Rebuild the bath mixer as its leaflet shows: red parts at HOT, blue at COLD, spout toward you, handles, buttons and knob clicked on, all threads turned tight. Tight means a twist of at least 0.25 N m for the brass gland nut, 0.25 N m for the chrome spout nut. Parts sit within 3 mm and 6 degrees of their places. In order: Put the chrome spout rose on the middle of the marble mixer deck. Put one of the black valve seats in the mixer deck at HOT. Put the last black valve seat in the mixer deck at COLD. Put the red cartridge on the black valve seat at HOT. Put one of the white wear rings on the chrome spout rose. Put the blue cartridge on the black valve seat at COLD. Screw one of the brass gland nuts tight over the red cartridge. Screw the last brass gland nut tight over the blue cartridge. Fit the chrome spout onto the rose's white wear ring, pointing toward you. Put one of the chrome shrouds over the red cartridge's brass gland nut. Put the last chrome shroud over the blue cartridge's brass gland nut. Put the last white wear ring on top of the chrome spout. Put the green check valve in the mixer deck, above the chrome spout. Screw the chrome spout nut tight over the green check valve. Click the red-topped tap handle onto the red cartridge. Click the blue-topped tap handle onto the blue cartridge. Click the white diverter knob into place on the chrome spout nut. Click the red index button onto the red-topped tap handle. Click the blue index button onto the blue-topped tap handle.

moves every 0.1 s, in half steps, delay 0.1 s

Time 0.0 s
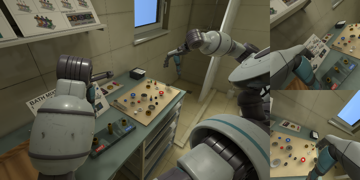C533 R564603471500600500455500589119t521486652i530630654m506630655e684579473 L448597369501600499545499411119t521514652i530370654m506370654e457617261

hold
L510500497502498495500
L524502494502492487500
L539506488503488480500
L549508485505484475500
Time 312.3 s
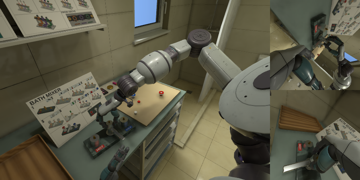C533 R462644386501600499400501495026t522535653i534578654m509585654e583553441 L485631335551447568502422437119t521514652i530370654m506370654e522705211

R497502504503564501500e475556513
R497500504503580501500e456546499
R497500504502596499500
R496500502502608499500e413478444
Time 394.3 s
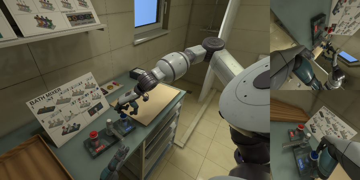C533 R486644403500600500401500515018t524531633i525585634m508555592e612567454 L485631335551447568503422437119t521514652i530370654m506370654e522705212

R500522500
Ri500501502
R503518501i500501503
Ri499502504
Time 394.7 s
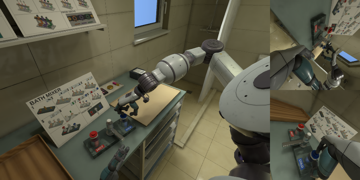C533 R486645403499600500401499515017t524532633i526584633m508555592e612568454 L485631335551447568502422437119t521514652i530370654m506370654e522705212

hold
R502518499i499502505
hold
R502516499t500497500i499505505
R503504501t500494501i498510505
R503488501t499491504i497516508
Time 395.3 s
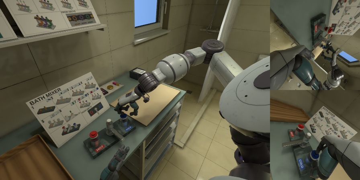C533 R486644403499600500401499515022t524528633i525586636m508555592e612568454 L485631335551447568502422437119t521514652i530370654m506370654e522705212

R500480500t495489510i496518511
R498472501t496492509i496520511
R498452501t498495506i498508506e508472494
R502428504t498499502i500497500
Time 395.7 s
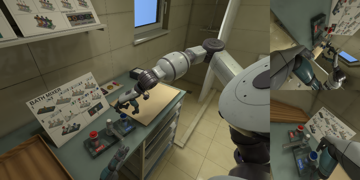C533 R486638404500600500401500515042t521518643i521608648m508555592e613565453 L485631335551447568502422437119t521514652i530370654m506370654e522705212

R513412511t499500501i502491498e530488500
R528410523t501500500i501493497e545510508
R546424543e564528513
R560440556e579530512
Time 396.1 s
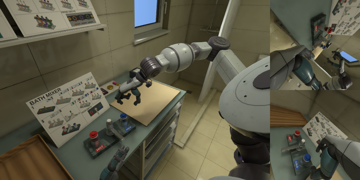C533 R493619409500600500401500515038t521518643i522598645m508555593e622565454 L485631335551447568502422437119t521514652i530370654m506370654e522705212

R567462562t501499500e586528508
R565472558e583520503
R553482549e568514500
R541486539e548508497
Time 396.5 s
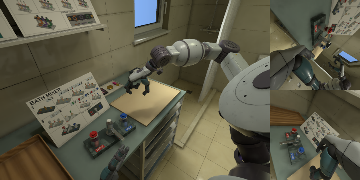C533 R504614419500600500401499515038t522518643i522598644m508555592e638570455 L485631335551447568503422437119t521514652i530370654m506370654e522705212

R528492526
R516494517
R507498505
hold
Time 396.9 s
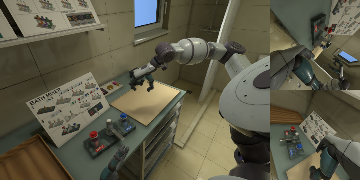C533 R509613423500600500401500515038t522518643i522598644m508555593e643571454 L485631335551447568502422437119t521514652i530370654m506370654e522705212

R500502500
hold
hold
hold
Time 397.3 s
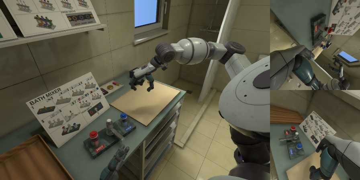C533 R509613423500600500401500515038t522518643i522598644m508555593e643571454 L485631335551447568502422437119t521514652i530370654m506370654e522705212

hold
hold
hold
hold
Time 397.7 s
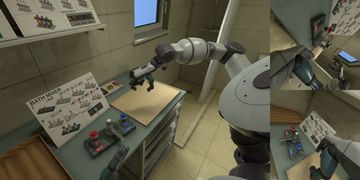C533 R509613423500600500401500515038t522518643i522598644m508555593e643571454 L485631335551447568502422437119t521514652i530370654m506370654e522705212

done
